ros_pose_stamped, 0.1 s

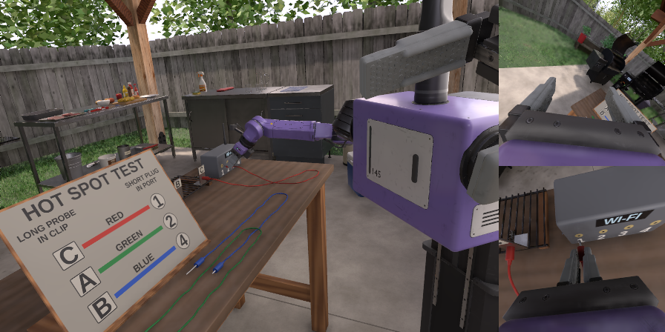R 322 -783 62, 48 -44 -76, -67 -74 0, 12. L 448 428 472, 97 -12 -21, -3 -93 37, 94. Base. Camera 596 587 515, -24 -92 -32, -96 28 -9
right_pose: {position: {x: 0.3222, y: -0.7828, z: 0.0618}, orientation: {x: 0.875, y: -0.338, z: 0.322, w: 0.126}}
right_gripper: {position: 0.0121}
left_pose: {position: {x: 0.4484, y: 0.4280, z: 0.4717}, orientation: {x: 0.772, y: 0.103, z: 0.607, w: 0.159}}
left_gripper: {position: 0.0940}
base: {forward: 0.0000, left: 0.0000, turn_left: 0.000}

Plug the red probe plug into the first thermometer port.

right_pose: {position: {x: 0.3251, y: -0.7851, z: 0.0613}, orientation: {x: 0.890, y: -0.340, z: 0.284, w: 0.110}}
right_gripper: {position: 0.0005}
left_pose: {position: {x: 0.4487, y: 0.4280, z: 0.4715}, orientation: {x: 0.772, y: 0.103, z: 0.607, w: 0.159}}
